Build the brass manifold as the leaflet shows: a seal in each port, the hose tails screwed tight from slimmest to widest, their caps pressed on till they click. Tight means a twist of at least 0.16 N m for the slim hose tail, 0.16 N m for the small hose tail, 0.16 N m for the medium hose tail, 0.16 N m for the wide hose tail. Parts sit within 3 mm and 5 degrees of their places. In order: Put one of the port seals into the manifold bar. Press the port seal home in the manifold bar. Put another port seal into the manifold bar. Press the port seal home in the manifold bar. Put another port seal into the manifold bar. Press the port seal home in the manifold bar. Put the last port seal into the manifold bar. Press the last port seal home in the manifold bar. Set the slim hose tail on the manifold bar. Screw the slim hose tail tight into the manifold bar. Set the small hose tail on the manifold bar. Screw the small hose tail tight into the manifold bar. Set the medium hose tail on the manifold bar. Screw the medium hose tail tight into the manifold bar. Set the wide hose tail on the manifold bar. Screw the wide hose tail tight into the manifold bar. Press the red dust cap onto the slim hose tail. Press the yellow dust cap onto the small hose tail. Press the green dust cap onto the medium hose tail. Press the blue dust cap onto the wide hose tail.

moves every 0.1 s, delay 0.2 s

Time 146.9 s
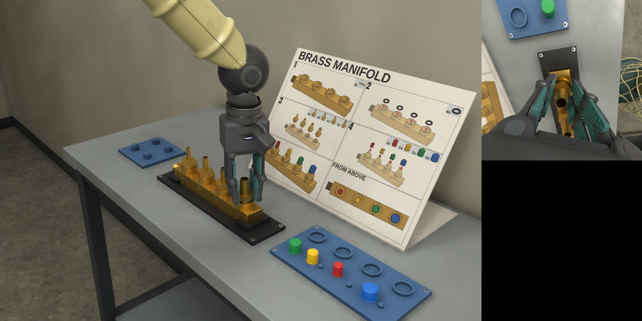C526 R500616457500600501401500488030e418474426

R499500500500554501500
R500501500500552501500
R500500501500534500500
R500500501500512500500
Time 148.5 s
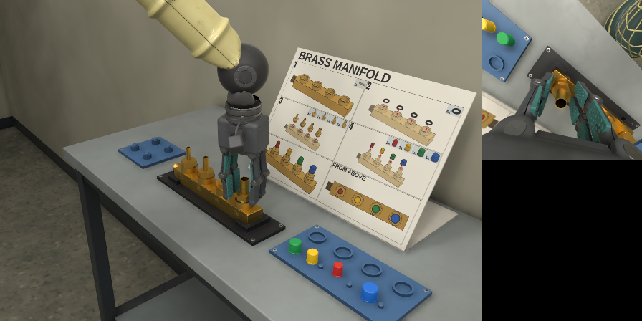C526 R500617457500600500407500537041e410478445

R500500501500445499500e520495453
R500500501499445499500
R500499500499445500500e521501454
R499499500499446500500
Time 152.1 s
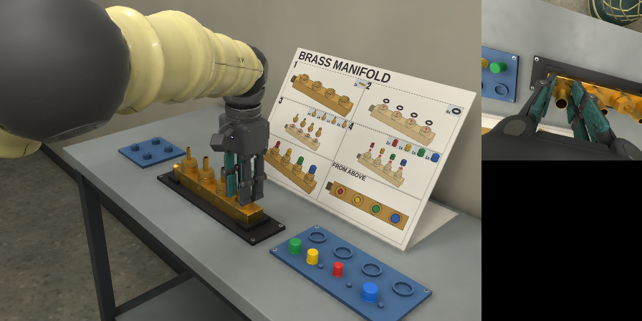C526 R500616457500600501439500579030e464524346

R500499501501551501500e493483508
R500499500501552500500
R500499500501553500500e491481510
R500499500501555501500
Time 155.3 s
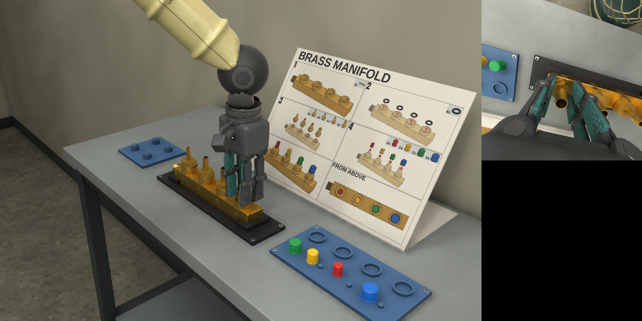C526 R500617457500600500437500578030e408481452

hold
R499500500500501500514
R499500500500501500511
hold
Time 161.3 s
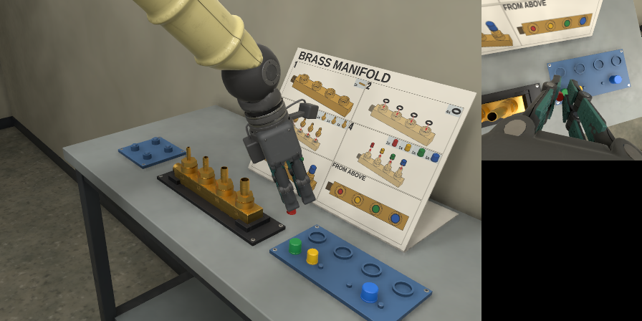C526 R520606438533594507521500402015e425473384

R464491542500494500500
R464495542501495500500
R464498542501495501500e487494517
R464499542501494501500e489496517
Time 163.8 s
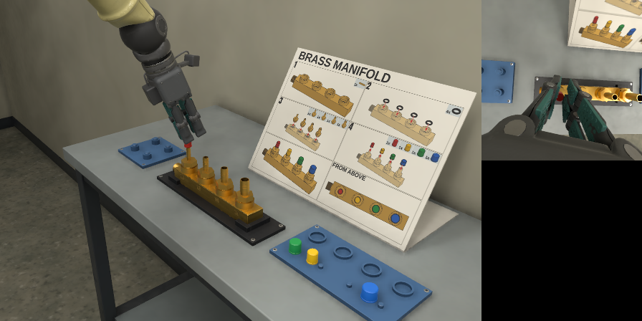C526 R471603493530594516545500411015e401464415

R499509500
R499506500
hold
R499504500499500501500
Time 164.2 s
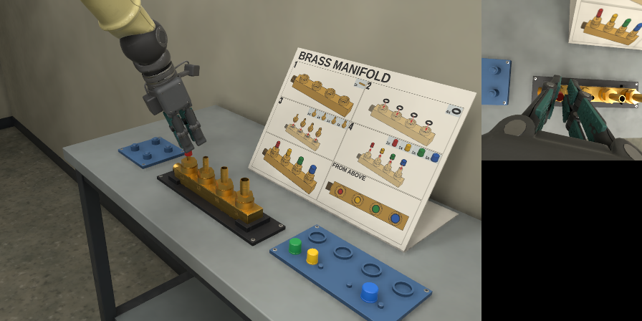C526 R472607493531594516545500411015e401465419

hold
hold
R499502500
R499499500
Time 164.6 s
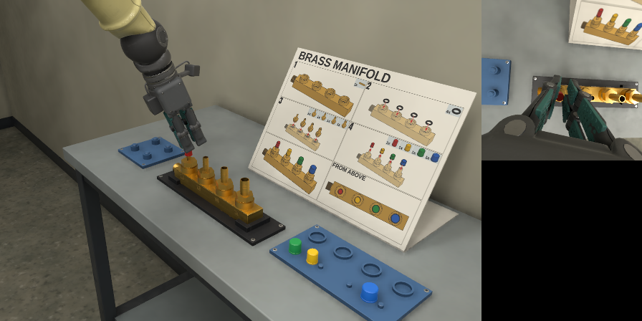C526 R472607493530594515545500411015e402465419

hold
hold
R499499500500500500514
R499499500500500500511
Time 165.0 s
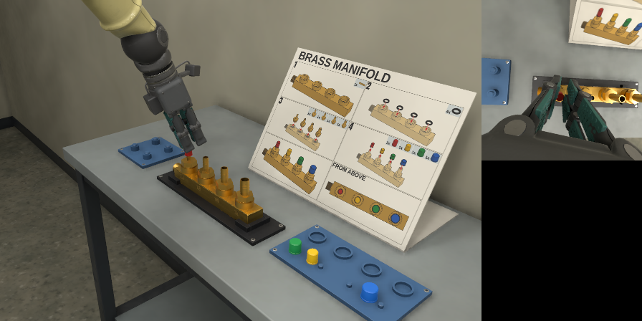C526 R472607493530594515545500411015e402465419

hold
hold
hold
hold
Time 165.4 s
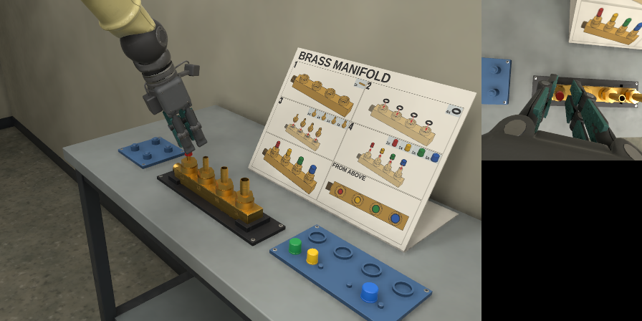C526 R471607493530594515545500411026e402465419

R504491494500500500503
R511484487500501500500
R521486474500503501500
R530494465500505501500e514501472
R535499460500507500500e515503475
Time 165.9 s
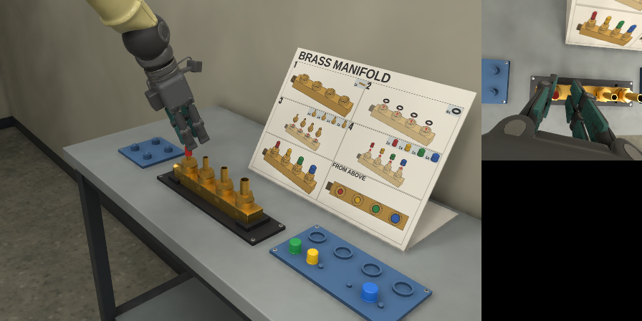C526 R474603490530594515545500411026e402464414

R536500459500507500500e514503478
R535500459499507500500e513504481
R535500459499508500500e513504482
R536501458499508500500
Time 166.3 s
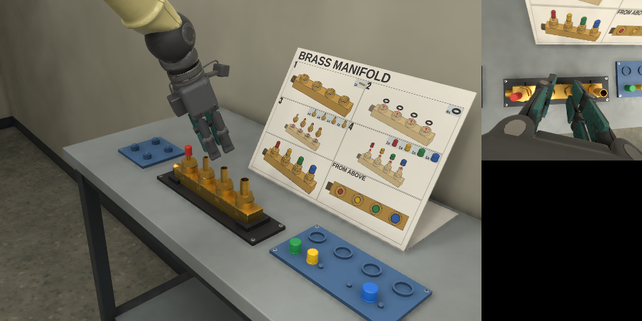C526 R488602474530594513537501407029e409465402

R535502458499508500500
R535504459500508500500
R535506460500508499500
R535511460499508499500e518510490
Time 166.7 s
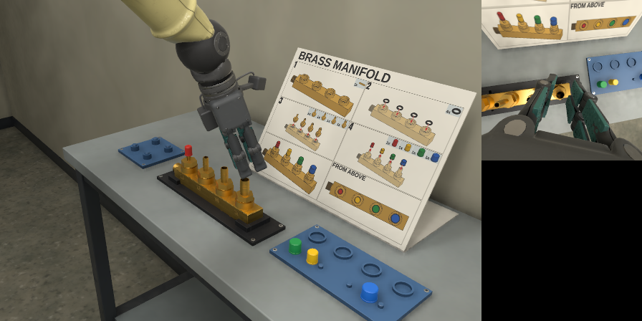C526 R503602456531595509526501403029e415467393

R534515461499507499500e521512491
R533518463499507499500e520513495
R530519465500508500500e520513498
R525517471500508499500e517511501
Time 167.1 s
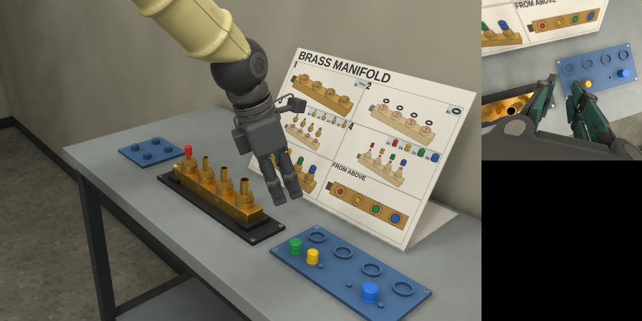C526 R519607438532595505515501401029e423472387

R519515478499507499500e514508506
R510513488499505499500
R504510495500503499500
R501505499
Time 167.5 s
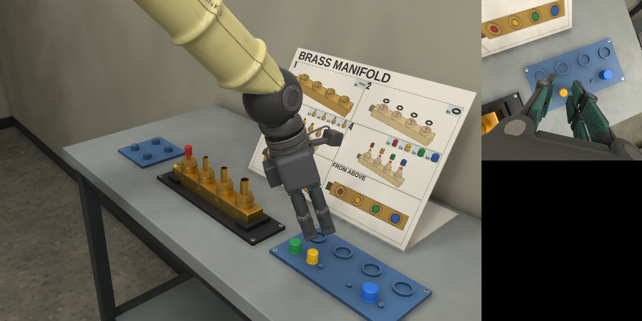C526 R530615425532595502504500400029e432477386

hold
hold
hold
hold
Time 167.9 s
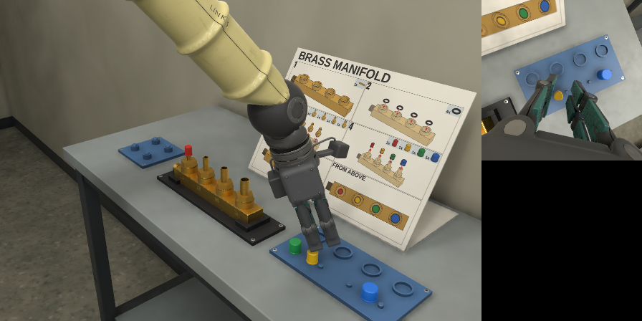C526 R531617424533594501501500400029e433478388

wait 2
R499507500500503500500
R499515499500505500500
R499518500500505500500
R499515500500505500500
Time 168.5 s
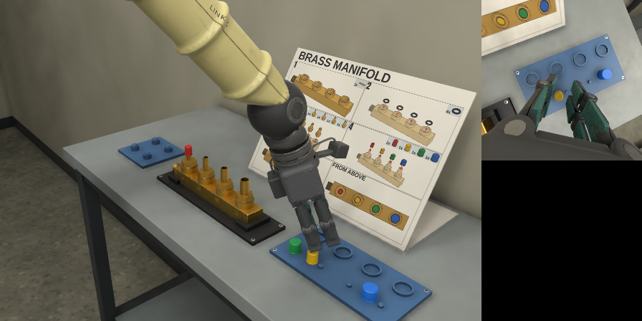C526 R531618424533594500500501400029e434478389

R499508500
R499502501500501500500
hold
hold
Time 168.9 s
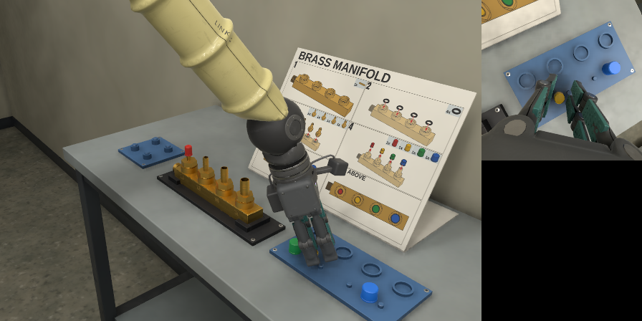C526 R531625424533594498493500400029e436480396

R500499500500500500481
hold
hold
hold
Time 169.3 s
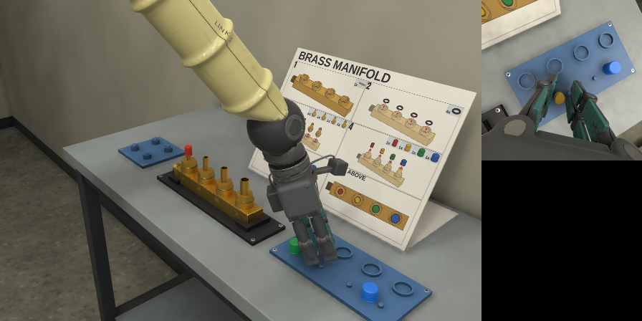C526 R531625424533594498493500400023e436480396

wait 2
R498489502
R494477506
R485468516500498500500
R477466526499496500500
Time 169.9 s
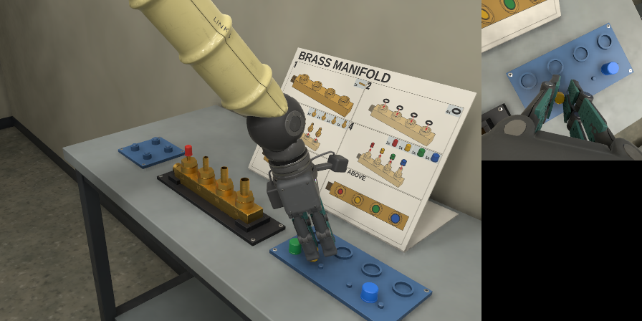C526 R531622424533594498493501400018e435479396

R472469533499494500500e473483500
R469474537500492501500e476486496
R468478537500491501500e478488498
R468480538500491501500e480490501
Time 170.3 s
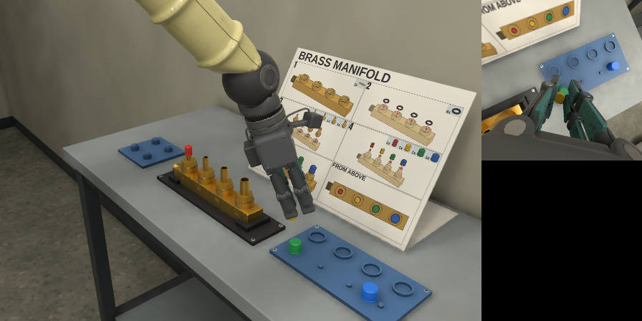C526 R520608436533594500500500400018e424472396

R467486541501491501500
R466492542501491501500
R465497541500491500500
R465498542500491500500
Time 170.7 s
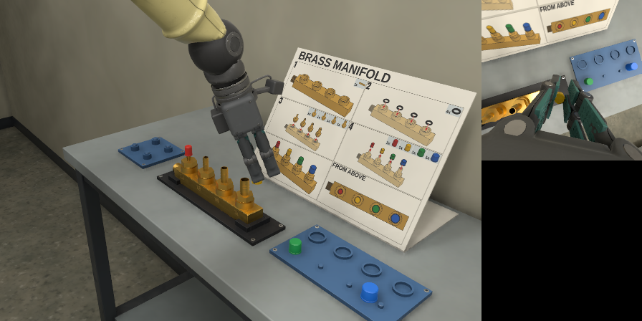C526 R508601451532595504512500401018e414467397

R466498541500491500500e490497510
R468499539501491500500e493498508
R473500532501491501500e495498506
R478500526501492501500e497499504
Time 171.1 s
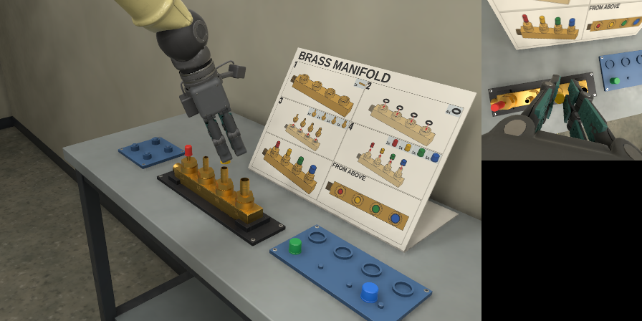C526 R493600469532594507525499403018e407465405

R484499519501493500500e499500501
R491500511501495500500e500500499
R496500505500498500500e502501499
Re502501499
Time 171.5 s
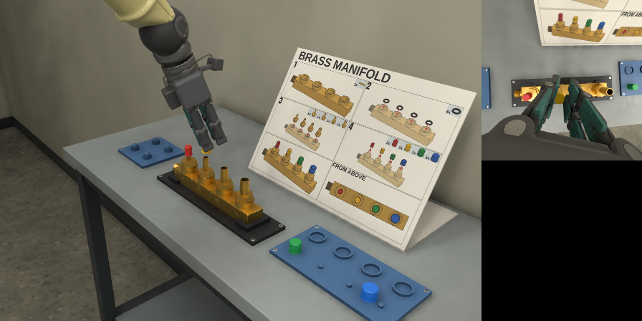C526 R482600481531594512537500407018e404464407

hold
hold
hold
hold
hold
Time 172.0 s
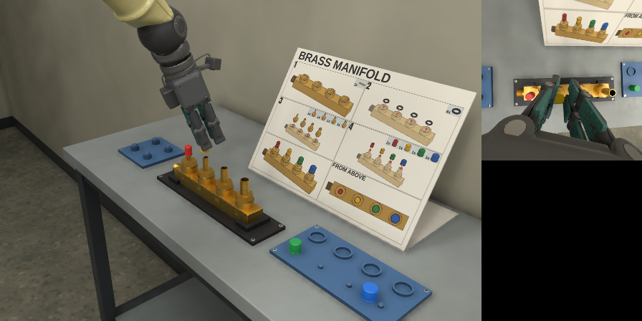C526 R482600481530594512538500407018e405464407

R500507500
R500514500
R500516500
R500514500
R499512499
R499510500
